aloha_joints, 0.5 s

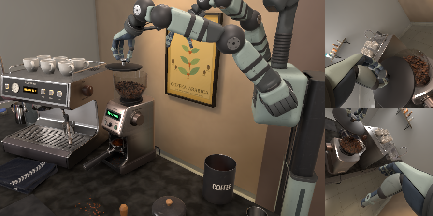R joints 161 -16 56 52 77 -52 -26, 466 52 476, 0 0 -100, 100 0 0, 81, tips 13 -10 103, 18 89 104, 3 90 105, -11 90 102. L joints 144 17 -6 41 -42 -60 -1, 628 277 452, 11 -6 -99, -89 44 -12, 23, tips 12 -20 104, 18 -55 106, 3 -56 105, -10 -49 102. Torso joints 799. Camera 270 1164 613, 22 -91 -35, -97 -24 1
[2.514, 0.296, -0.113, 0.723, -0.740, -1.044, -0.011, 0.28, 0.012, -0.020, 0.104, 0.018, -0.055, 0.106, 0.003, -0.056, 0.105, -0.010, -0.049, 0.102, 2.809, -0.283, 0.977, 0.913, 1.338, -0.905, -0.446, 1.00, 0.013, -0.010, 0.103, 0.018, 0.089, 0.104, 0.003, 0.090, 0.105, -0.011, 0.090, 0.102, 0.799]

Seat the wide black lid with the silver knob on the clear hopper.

[2.575, 0.182, -0.186, 0.927, -0.782, -0.874, 0.000, 0.10, 0.014, -0.033, 0.101, 0.017, -0.046, 0.104, 0.003, -0.053, 0.104, -0.010, -0.049, 0.102, 2.809, -0.288, 0.975, 0.909, 1.337, -0.908, -0.445, 1.00, 0.013, -0.010, 0.103, 0.018, 0.089, 0.104, 0.003, 0.090, 0.105, -0.011, 0.090, 0.102, 0.799]
